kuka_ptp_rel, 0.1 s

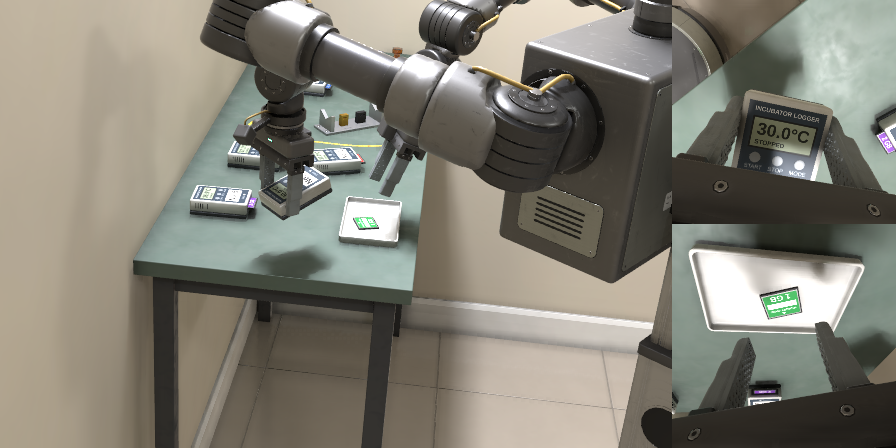R joints 100 18 -115 109 -48 -10 121, 517 -50 86, 20 31 -93, -84 54 0, 53. L joints 103 19 -113 94 -71 11 62, 549 164 107, 0 0 -100, 98 -20 0, 64. Torso joints 706. Base. Camera -577 1314 877, 59 -67 -45, -73 -68 6

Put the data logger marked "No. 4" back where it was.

R: PTP_REL {A1 0.90, A2 0.09, A3 0.65, A4 0.45, A5 -0.72, A6 0.77, A7 0.69}
L: GRIP(54.7)
